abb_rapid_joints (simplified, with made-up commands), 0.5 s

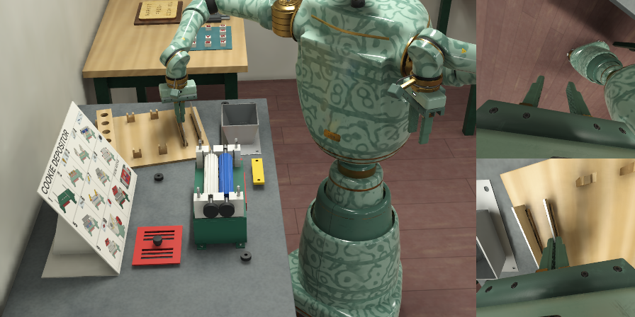R joints 93 90 -104 116 -124 87 -54, 352 -449 79, 0 1 -100, 83 -56 -1, 2. L joints 169 78 -134 130 164 -129 65, 312 348 327, -1 1 -100, -52 -85 0, 42. Torso joints 325. Base. Camera 1516 937 1125, -60 -58 -56, -69 73 -2
T_ROB_R: MoveAbsJ [92.6,89.6,-103.9,116.5,-123.7,87.1,-53.5], v10, fine, tool0;
T_ROB_R: g_MoveTo 2.5;
T_ROB_L: MoveAbsJ [169.2,77.8,-134.0,130.0,163.5,-129.2,64.8], v10, fine, tool0;
T_ROB_L: g_MoveTo 42.4;
Set_torso [325.4];
Set_base [0.0,0.0,0.0];

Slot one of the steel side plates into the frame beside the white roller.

T_ROB_R: MoveAbsJ [101.9,84.7,-93.6,119.1,-124.6,109.9,-55.7], v300, fine, tool0;
T_ROB_R: g_MoveTo 0.0;
T_ROB_L: MoveAbsJ [169.1,77.9,-134.0,130.0,163.4,-129.2,64.8], v10, fine, tool0;
Set_base [0.2,-0.1,0.0];
